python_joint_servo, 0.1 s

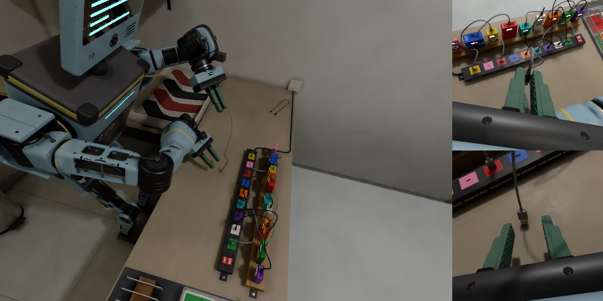R joints 110 -3 -103 98 37 -104 -62, 509 49 54, 73 -22 -65, -28 -96 1, 37. L joints 129 33 -67 115 75 -85 -128, 515 53 345, 59 -35 -73, -51 -86 0, 9. Torso joints 381. Base. Camera 637 -519 767, -10 67 -73, 97 24 9
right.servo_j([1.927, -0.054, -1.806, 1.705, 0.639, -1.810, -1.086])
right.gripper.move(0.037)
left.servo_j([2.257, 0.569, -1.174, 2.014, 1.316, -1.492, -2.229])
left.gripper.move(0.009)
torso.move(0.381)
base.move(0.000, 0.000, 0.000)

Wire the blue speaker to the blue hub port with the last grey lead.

right.servo_j([1.894, -0.111, -1.748, 1.525, 0.700, -1.829, -1.077])
left.servo_j([2.257, 0.568, -1.174, 2.014, 1.315, -1.491, -2.229])
left.gripper.move(0.000)
